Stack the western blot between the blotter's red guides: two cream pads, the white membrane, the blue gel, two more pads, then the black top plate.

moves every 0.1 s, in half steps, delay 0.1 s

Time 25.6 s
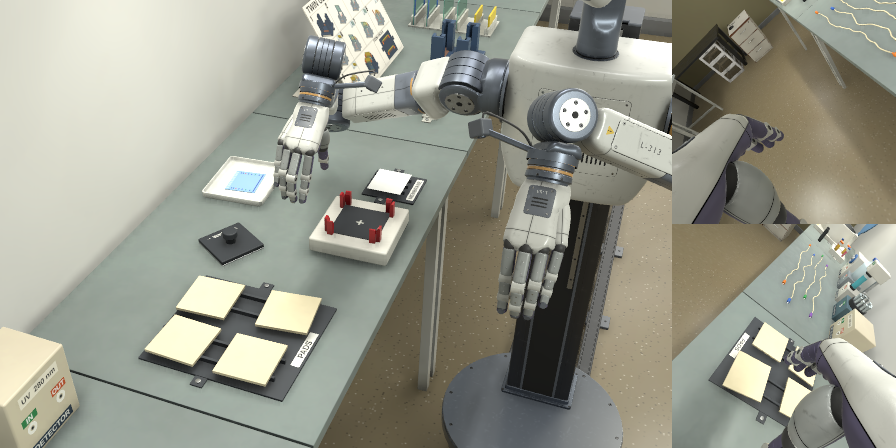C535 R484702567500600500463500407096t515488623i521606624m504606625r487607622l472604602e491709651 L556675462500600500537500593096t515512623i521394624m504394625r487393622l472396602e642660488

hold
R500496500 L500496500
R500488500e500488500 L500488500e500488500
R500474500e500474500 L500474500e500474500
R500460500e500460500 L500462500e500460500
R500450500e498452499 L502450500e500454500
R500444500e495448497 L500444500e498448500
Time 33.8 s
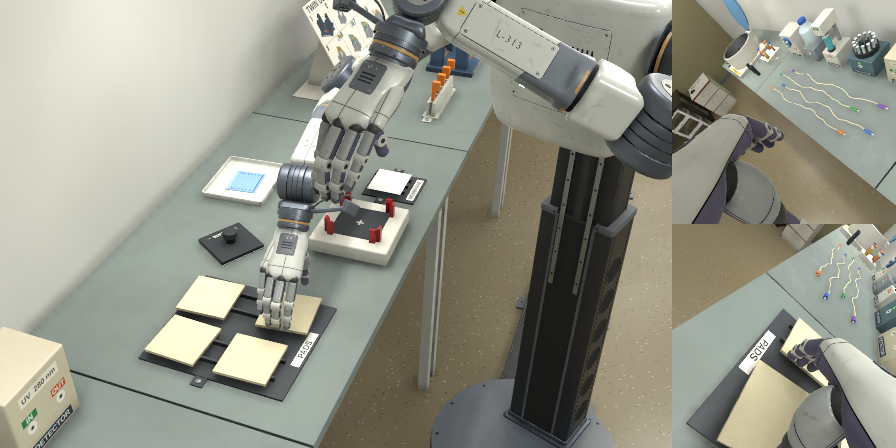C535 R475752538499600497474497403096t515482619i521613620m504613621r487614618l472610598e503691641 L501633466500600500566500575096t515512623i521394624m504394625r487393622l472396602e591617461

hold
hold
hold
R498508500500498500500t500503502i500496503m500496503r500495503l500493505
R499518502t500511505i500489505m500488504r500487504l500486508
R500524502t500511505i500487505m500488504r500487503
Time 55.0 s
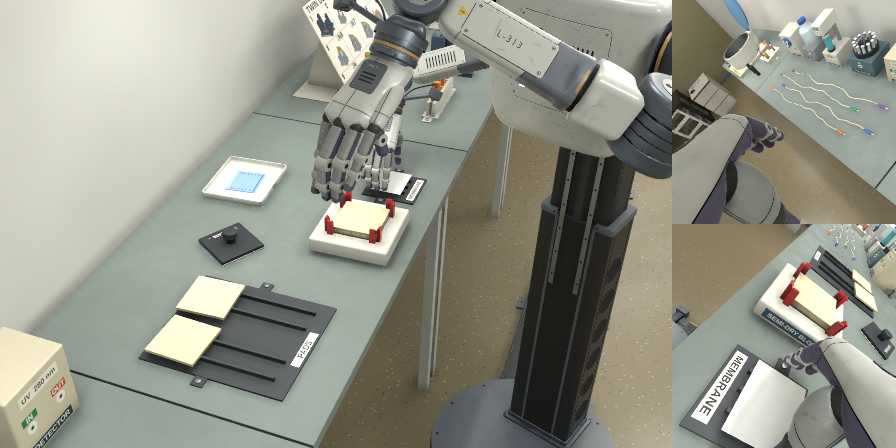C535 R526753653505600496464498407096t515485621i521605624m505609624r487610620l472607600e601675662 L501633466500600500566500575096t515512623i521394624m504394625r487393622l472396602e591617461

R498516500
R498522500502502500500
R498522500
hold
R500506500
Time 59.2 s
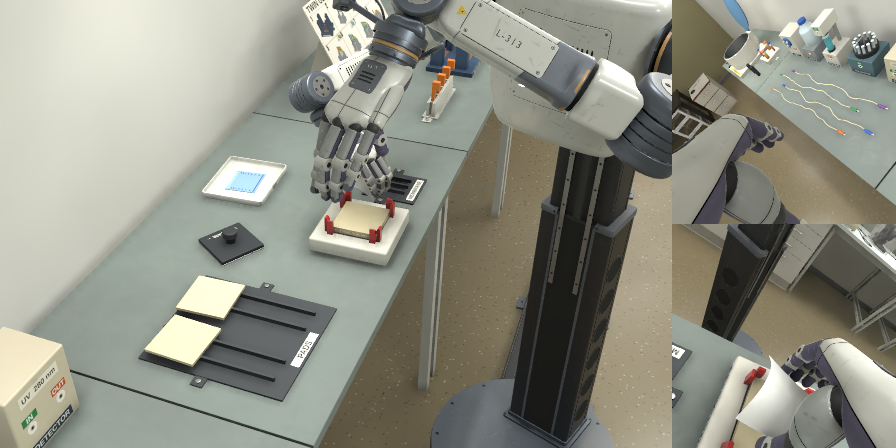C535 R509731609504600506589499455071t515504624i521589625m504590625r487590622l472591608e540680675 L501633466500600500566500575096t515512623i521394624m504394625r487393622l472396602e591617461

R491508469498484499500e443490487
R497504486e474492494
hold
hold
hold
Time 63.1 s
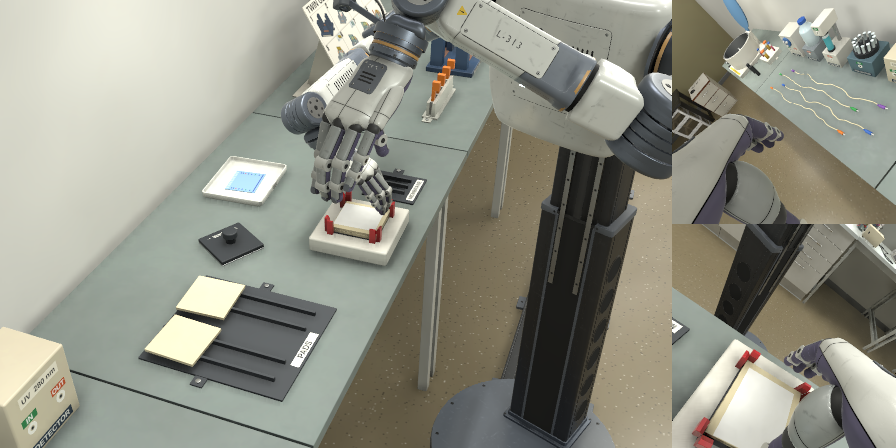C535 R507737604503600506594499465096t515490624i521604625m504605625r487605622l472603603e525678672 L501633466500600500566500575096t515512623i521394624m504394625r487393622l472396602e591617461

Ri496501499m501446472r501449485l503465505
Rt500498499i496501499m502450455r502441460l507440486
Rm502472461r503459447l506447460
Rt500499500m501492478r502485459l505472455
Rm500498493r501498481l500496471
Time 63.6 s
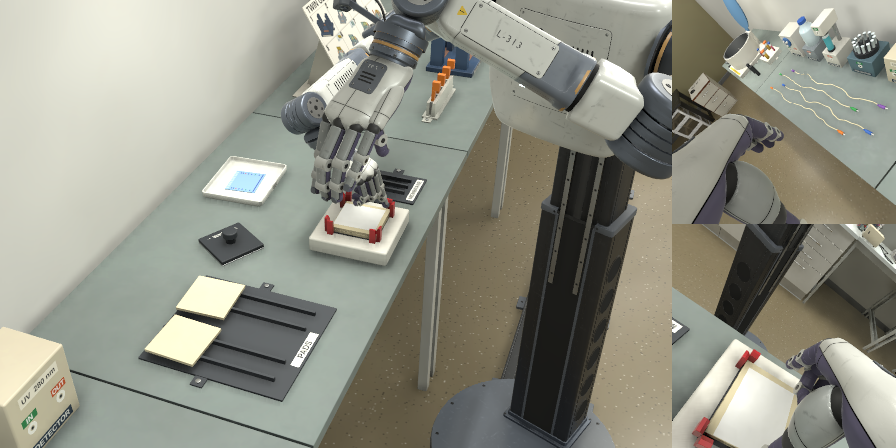C535 R507737604503600506594499465070t515488623i516602625m506545585r489542585l478544591e525678672 L501633466500600500566500575096t515512623i521394624m504394625r487393622l472396602e591617461

Rm500499494l500500490
Rt500509501i499496500m500500496l500500495
R493496506t500514501i499488500
R484492512500504498500t500515501
R463490527500512498500t500513500i500494499
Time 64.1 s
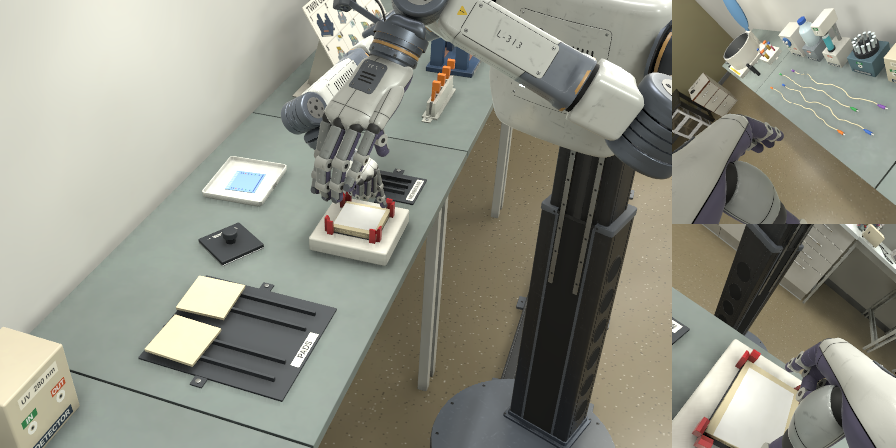C535 R507737604503600506594499465060t515495624i515596627m506544574r490540566l479539561e525678672 L501633466500600500566500575096t515512623i521394624m504394625r487393622l472396602e591617461

R446492542500520498500t500506500i500492499
R426494559500532500500t500507500i500495500
R414496570500540500500t500505500i500495500
R405498576499550502500t500504500i500498500
R403500577499554502500t500507500i500493500m500500498r500500498l500501498
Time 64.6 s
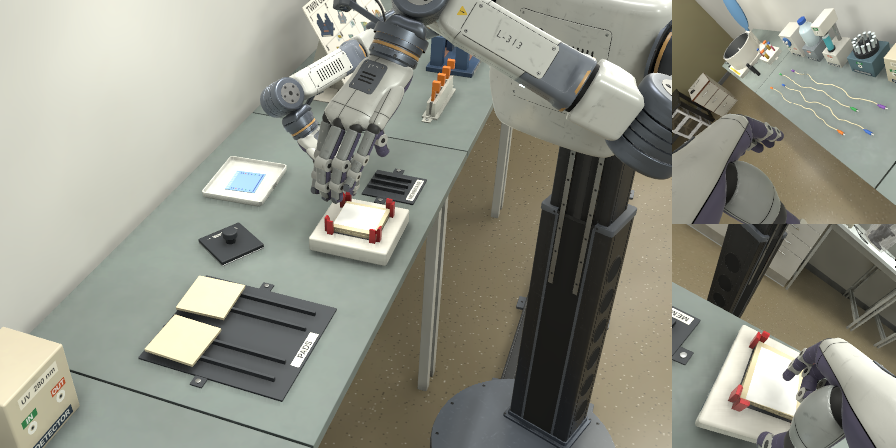C535 R493735614505600504585498447040t515509624i515585625m506544574r490540566l479539560e527676674 L501633466500600500566500575096t515512623i521394624m504394625r487393622l472396602e591618461

R405502574499560504500t500501500i500498500m501500500r500500499l500501500
R403500575501562504500r499500500
R405500576501564504500m500500501r500500501
R405500574499564504500
R403502575499566506500
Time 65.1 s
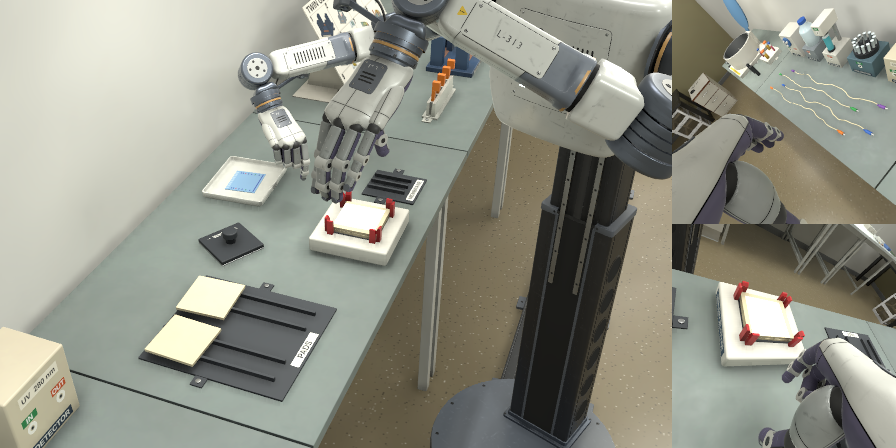C535 R470734633505600501550499413036t515512624i515582625m507544574r490540566l478540560e528677673 L501633466500600500566500575096t515512623i521394624m504394625r487393622l472396602e591618461

R405502574501564506500
R403506575503560503500
R404516572503556503500
R409534567503550503500
R420552560503544503500
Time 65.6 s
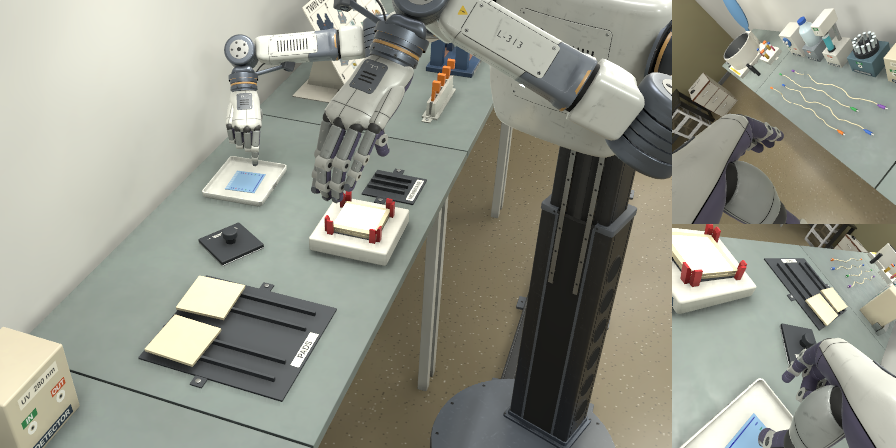C535 R447736651502600499501499400036t515512624i515582625m506544574r490540566l478540560e521678670 L501633466500600500566500575096t515512623i521394624m504394625r487393622l472396602e591618461

R439568545502534501500
R461574528502524501500
R482562512502512501500
R493542504
R498520500
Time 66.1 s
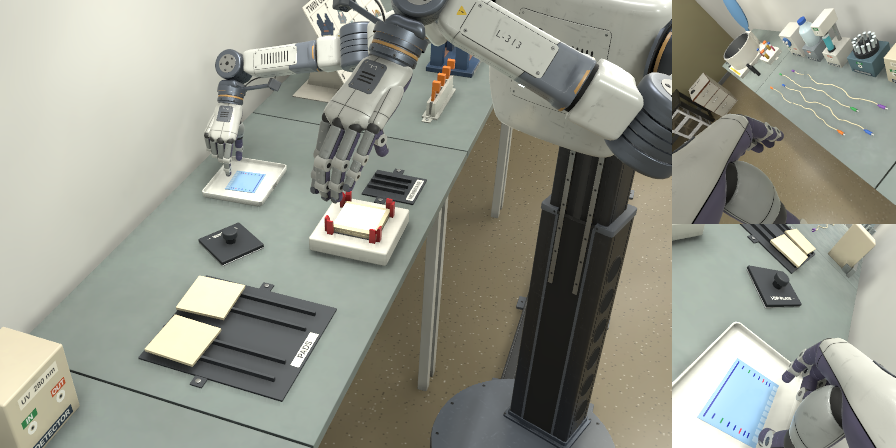C535 R434750661501600499475499403036t515512624i515582625m506544574r490540566l478540560e509679661 L501633466500600500566500575096t515512623i521394624m504394625r487393622l472396602e591617461

hold
R500502500
hold
hold
R498506500
R498512500
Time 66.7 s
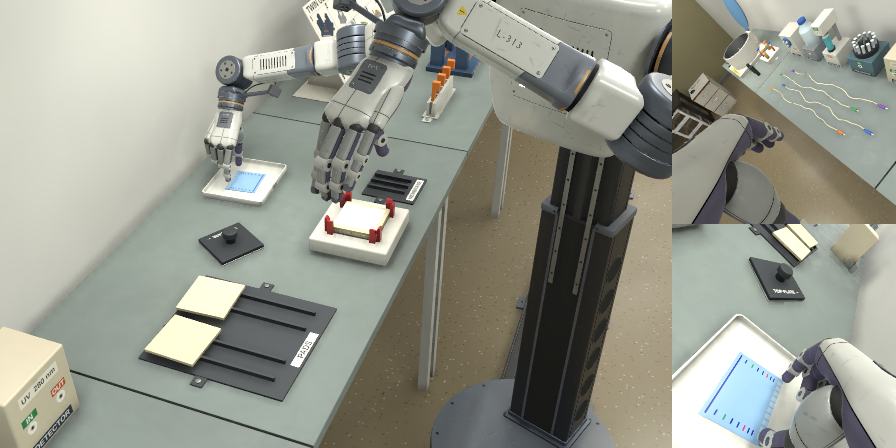C535 R434753661500600500475500403036t515512624i515582625m506544574r490540566l478540560e508680660 L501633466500600500566500575096t515512623i521394624m504394625r487393622l472396602e591617461

R498520499
R500526498
R500524498
R500518500
hold
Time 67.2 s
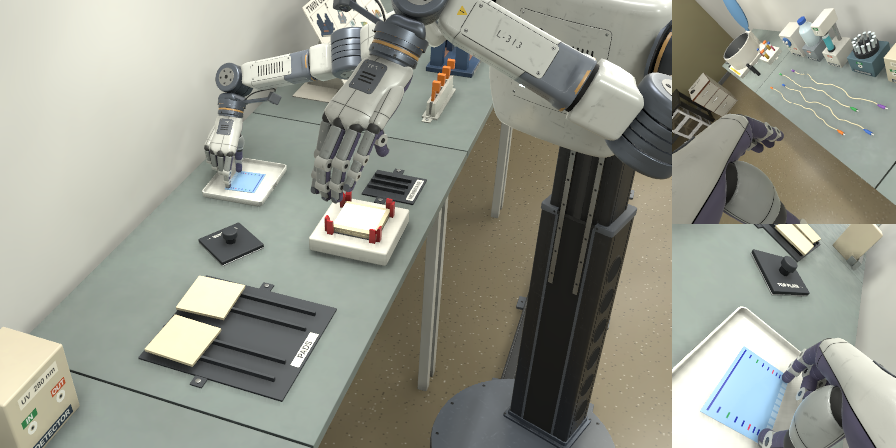C535 R433757660500600500475500403037t516511624i515582625m506544574r490540566l478540560e505680657 L501633466500600500566500575096t515512623i521394624m504394625r487393622l472396602e591617461

Rt499500500i500501500
R500512500500500500500
hold
hold
Rt499505500i500495500
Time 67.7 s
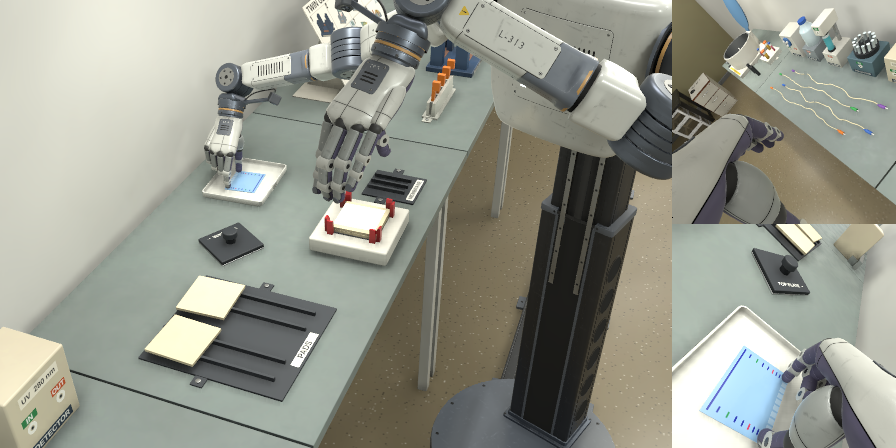C535 R433757660500600500475500403037t516511624i515582625m506544574r490540566l478540560e504680656 L502633466500600500566500575096t515512623i521394624m504394625r487393622l472396602e591618461

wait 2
Ri500495500
Rt499501500
Ri500499500
Rt500510500i501491500m500500499r500500499l501500499
Rt500518498i501483498m500500497r500500497l501500497
Rt500524496i502477496
R502512501t501524496i502479496m500500497r500500497
Rt501522496i502485496m500500497r500500497l500500498
Rt501517497i501490498m500500497l500500498
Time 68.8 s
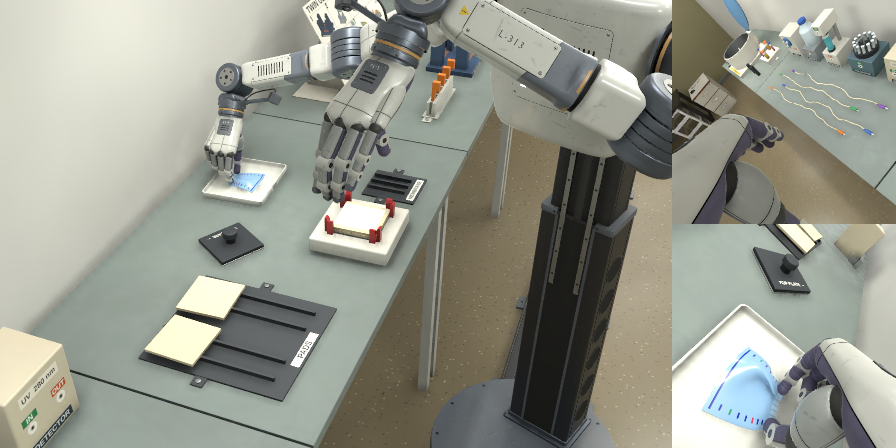C535 R433758661500600501475501403012t515525622i517561622m506544571r490540563l479540557e504680656 L502633466500600500566500575096t515512623i521394624m504394625r487393622l472396602e591618461

Rt501514497i501492498m500500497r500500497l501500498
Rt501512497i501492498m500500497r500500497l501501498
Rt501512497i501491498m500500497l500501498
Rt501512496i501491497m500500497r500501497l500500498
Rt501513496i501490497m500500497l500500498
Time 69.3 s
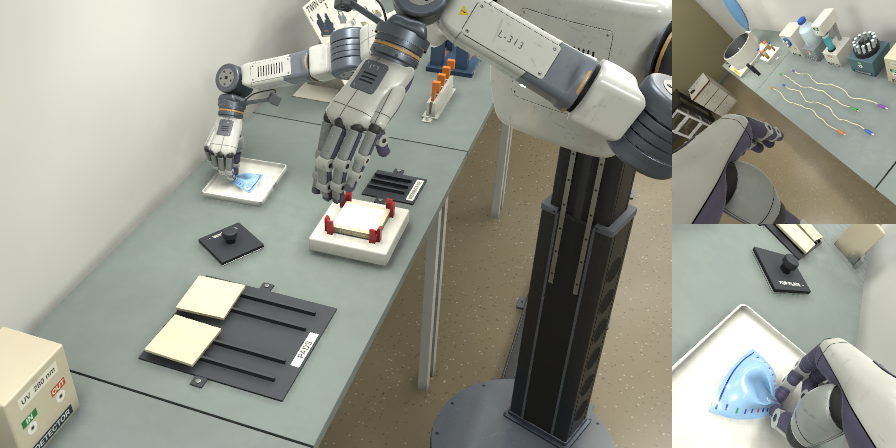C535 R433758661500600500475500403000t516537622i517554622m506544566r491540559l479540554e504680656 L502633466500600500566500575096t515512623i521394624m504394625r487393622l472396602e591617461

Rt502514496i502489496m500501498l500501498
R500506500t502512497i502490497r499501499
R500498500m500501499
R502486500i501491497r499502499
R502464500
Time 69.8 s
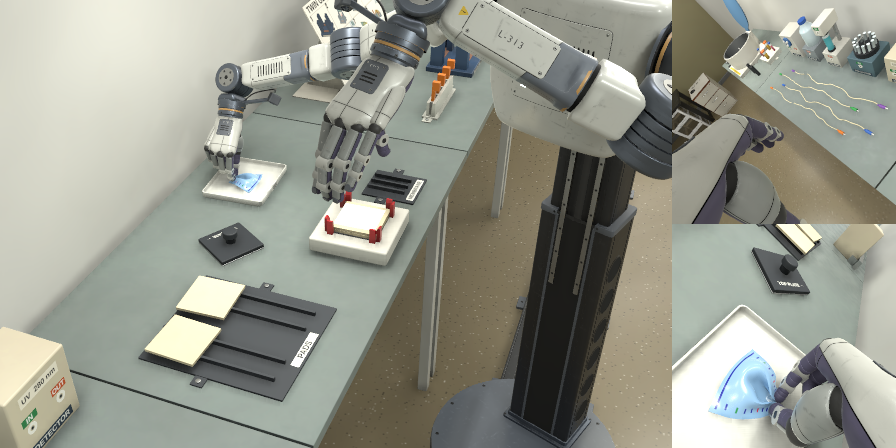C535 R433758660500600500475500403000t516538623i518553623m506545563r490541557l478541551e504680656 L501633466500600500566500575096t515512623i521394624m504394625r487393622l472396602e591618461

R502440500t501511497
R503418497500498500500e536476547
R509406494500494500500
R517402486500486500500i501491497
R529408475498480500500
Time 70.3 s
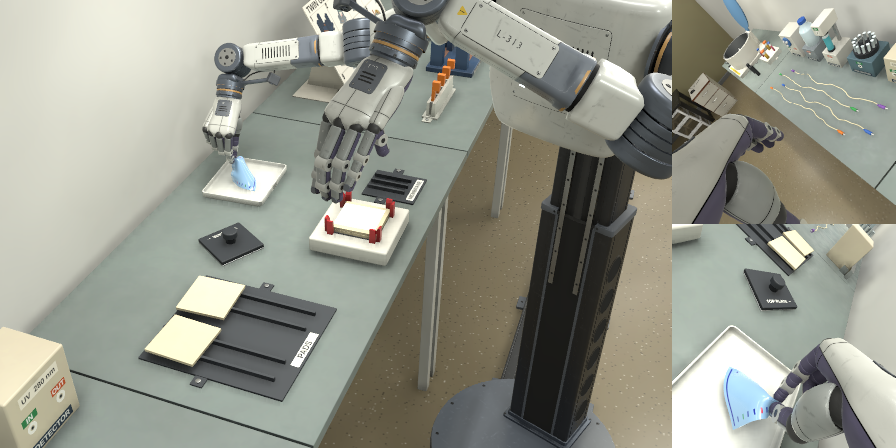C535 R434743660500600501476501403000t516539623i517553623m506545562r490543556l478541551e512677665 L501633466500600500566500575096t515512623i521394624m504394625r487393622l472396602e591618461

R546422460500474500500
R562444448500470498500t501511496i502490496
R571466438500466498500
R576484432498464499500
R578496430498460500500e540508511
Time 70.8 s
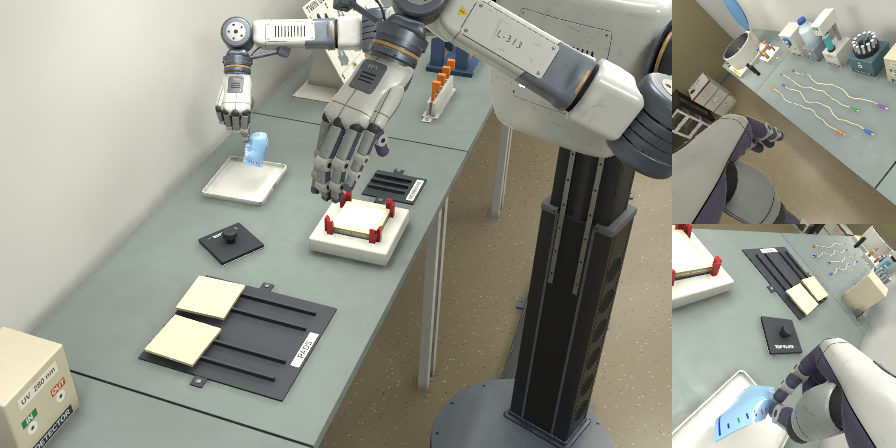C535 R446726650500600501498501400000t516539623i517553624m506545562r490543556l478541551e523675673 L501633466500600500566500575096t515512623i521394624m504394625r487393622l472396602e591618461

R580500430500458498500
R580502430500458498500
R580502430498458499500
R578502430498458499500
R578500430498458499500
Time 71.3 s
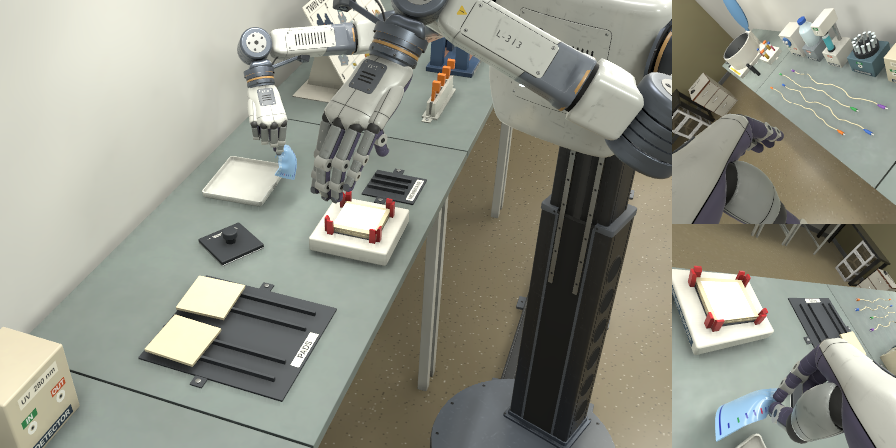C535 R465725633499600501531501405000t516539623i517553624m506545562r490543556l478541551e532677675 L501633466500600500566500575096t515512623i521394624m504394625r487393622l472396602e591617461

R578500430500458500500
R578502430500460500500e507498504
R578502432500464498500e503496503
R578502432500466498500
R576500432498470499500
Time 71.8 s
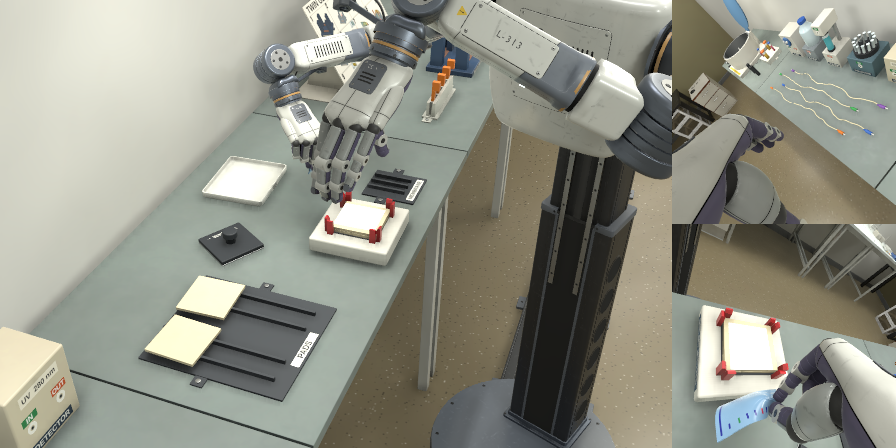C535 R484725617499600501561501421000t516539623i517553624m506545562r490543556l478541551e534677675 L501633466500600500566500575096t515512623i521394624m504394625r487393622l472396602e591618461

R573502435498472500500
R563504444498478499500
R549506455500484498500
R534506469
R521506483500496500500
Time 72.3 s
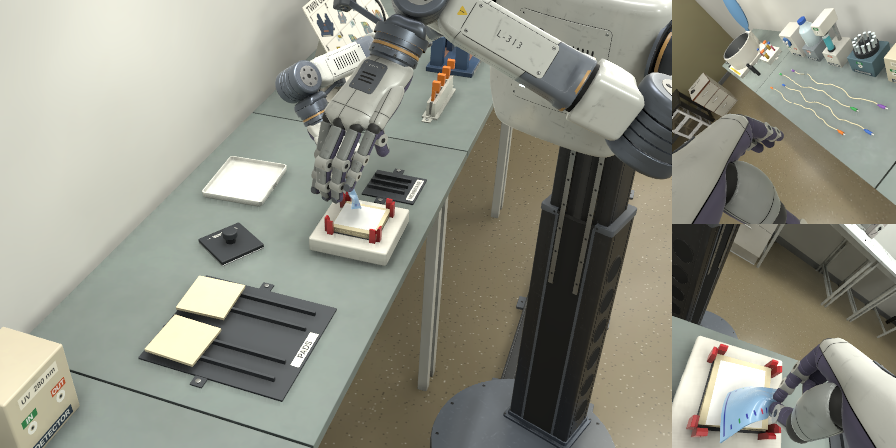C535 R500726602500600500576500436000t516539623i517553624m506545562r490543556l478541551e533678674 L501633466500600500566500575096t515512623i521394624m504394625r487393622l472396602e591617461

hold
hold
hold
hold
hold
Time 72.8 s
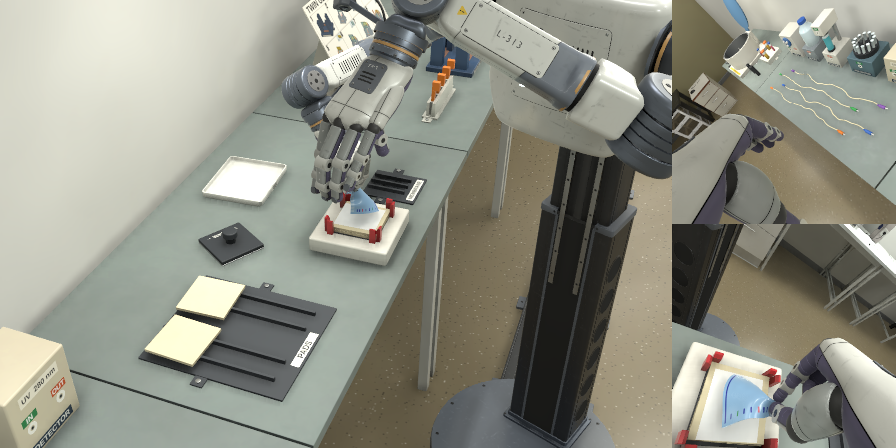C535 R503727600500600500578500437000t516539623i517553624m506545562r490543556l478541551e533678674 L501633466500600500566500575096t515512623i521394624m504394625r487393622l472396602e591617461

hold
hold
hold
hold
hold
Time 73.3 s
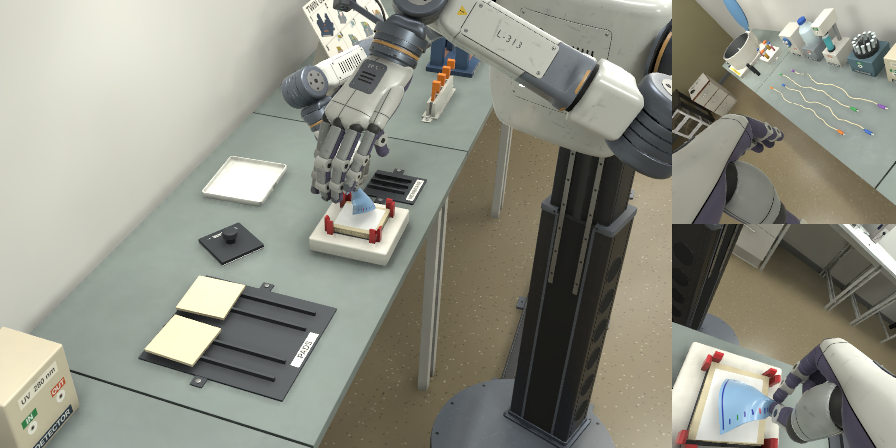C535 R503727600500600500578500437000t516539623i517553624m506545562r490543556l478541551e533678674 L501633466500600500566500575096t515512623i521394624m504394625r487393622l472396602e591617461

hold
hold
hold
hold
hold
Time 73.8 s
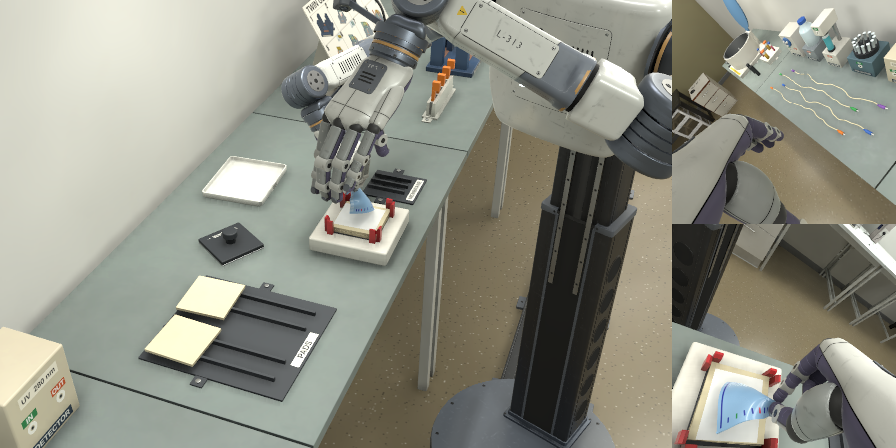C535 R503727600500600500578500437000t516539623i517553624m506545562r490543556l478541551e533678674 L501633466500600500566500575096t515512623i521394624m504394625r487393622l472396602e591617461

hold
hold
hold
hold
hold
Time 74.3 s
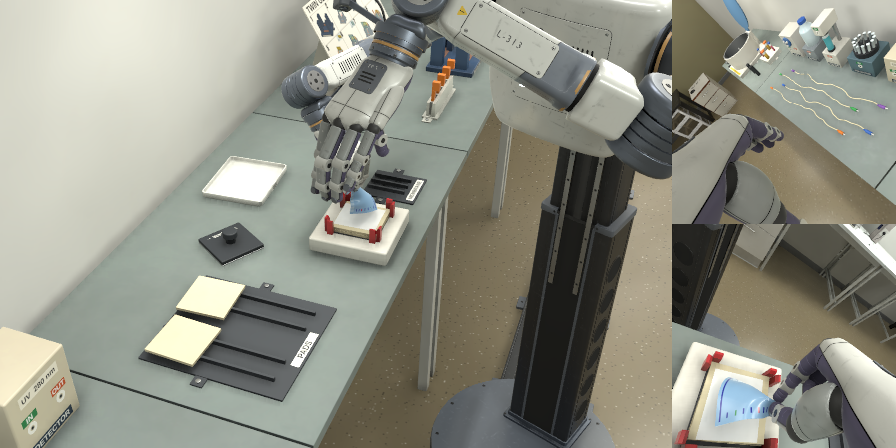C535 R503727600500600500578500437000t516539623i517553624m506545562r490543556l478541551e533678674 L501633466500600500566500575096t515512623i521394624m504394625r487393622l472396602e591617461

hold
hold
hold
hold
hold
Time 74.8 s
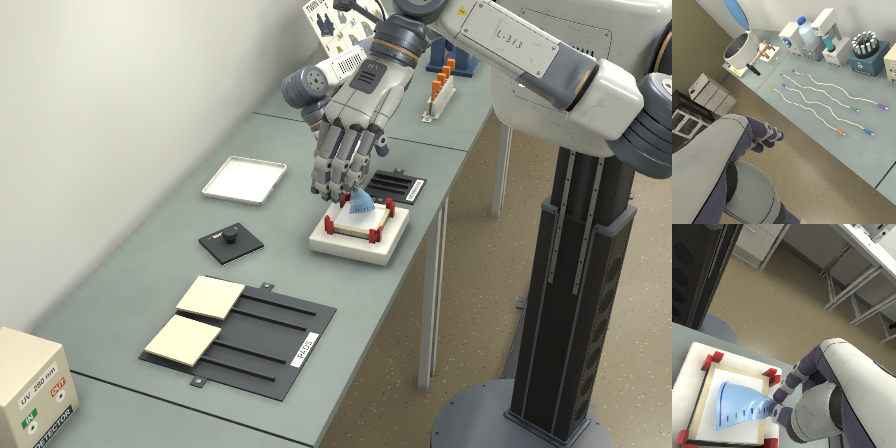C535 R503727600500600500578500437000t516539623i517553624m506545562r490543556l478541551e533678674 L501633466500600500566500575096t515512623i521394624m504394625r487393622l472396602e591617461

hold
hold
hold
hold
hold
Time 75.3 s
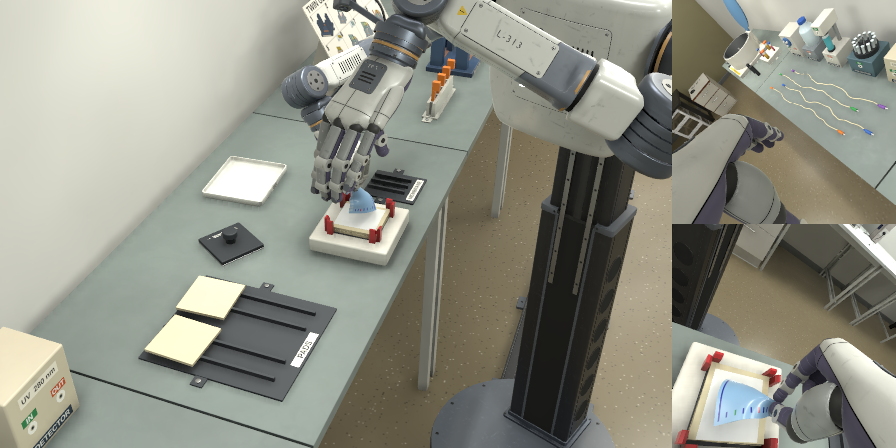C535 R503727600500600500578500437000t516539623i517553624m506545562r490543556l478541551e533678674 L501633466500600500566500575096t515512623i521394624m504394625r487393622l472396602e591617461

hold
hold
hold
hold
hold
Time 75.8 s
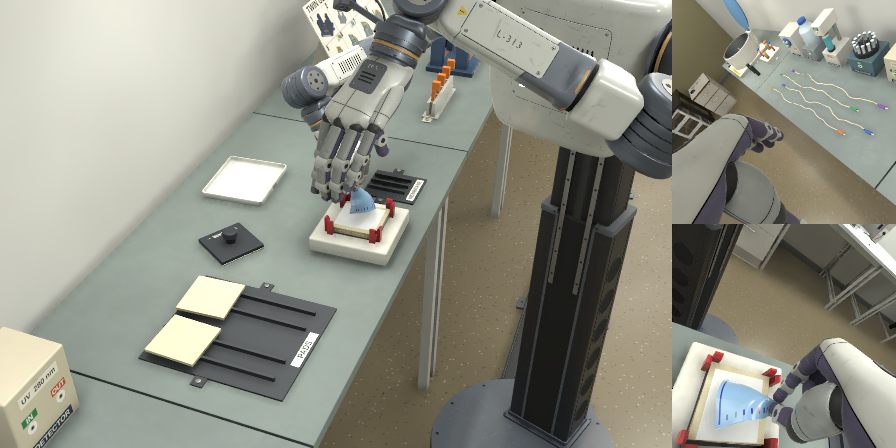C535 R503727600500600500578500437000t516539623i517553624m506545562r490543556l478541551e533678674 L501633466500600500566500575096t515512623i521394624m504394625r487393622l472396602e591617461

hold
hold
hold
hold
hold
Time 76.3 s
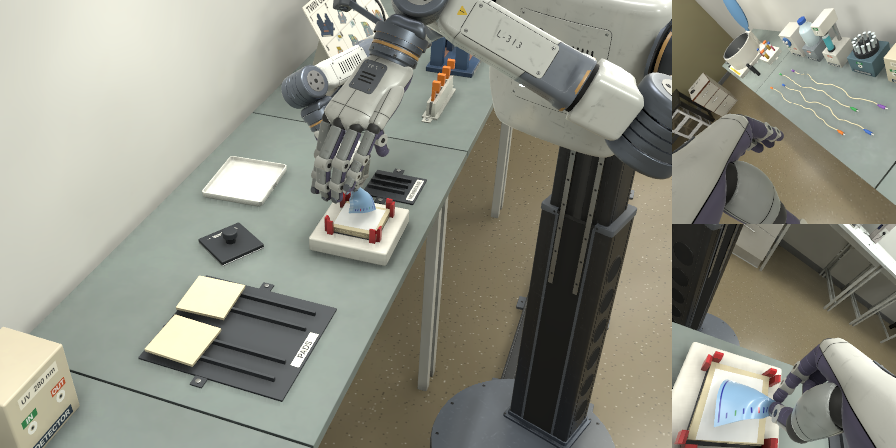C535 R503727600500600500578500437000t516539623i517553624m506545562r490543556l478541551e533678674 L501633466500600500566500575096t515512623i521394624m504394625r487393622l472396602e591617461

hold
R506500499500494500500
R509500496500486498500
R513500495500478498500
R515500494500474500500
